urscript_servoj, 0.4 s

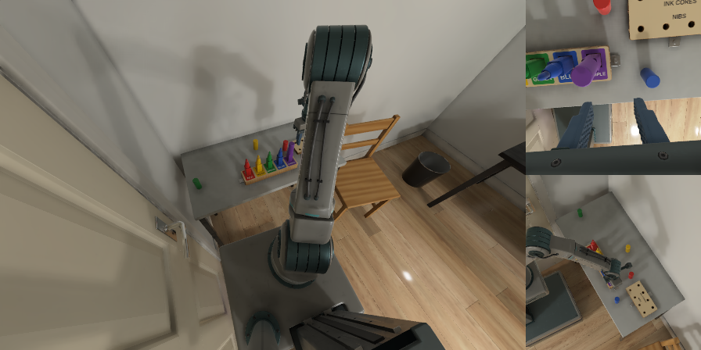R joints 24 31 -7 104 5 46 -38, 495 -243 190, -1 1 -100, 7 -100 -1, 46. Torso joints 594. Base. Head -19 55. Camera -9 127 774, 54 -18 -82, -32 -95 0
servoj([0.4102, 0.5370, -0.1301, 1.8178, 0.0940, 0.8031, -0.6614])
rq_move(148)
set_torso([0.594])
set_base([0.000, 0.000, 0.0000])
set_head([-0.3304, 0.9662])

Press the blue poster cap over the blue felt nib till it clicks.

servoj([0.5465, 0.7284, -0.1169, 1.7121, 0.1155, 0.7146, -0.7939])
set_base([0.000, 0.000, 0.0001])
